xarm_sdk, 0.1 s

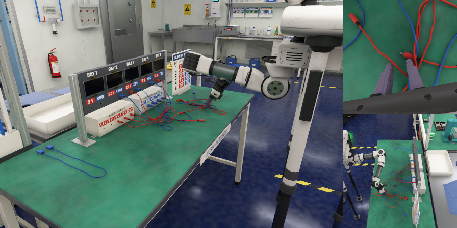R 626 -281 37, 49 10 -87, 23 -97 2, 26. Base. Camera 165 1074 587, 42 -82 -39, -89 -46 -1
arm.set_servo_cartesian([626.1, -280.7, 37.1, 179.0, -30.0, 14.1])
arm.set_gripper_position(198)
base.move(0.0, 0.0, 0.0)

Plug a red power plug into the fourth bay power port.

arm.set_servo_cartesian([625.3, -281.3, 45.1, 178.9, -30.0, 14.0])
base.move(0.1, 0.0, 0.0)
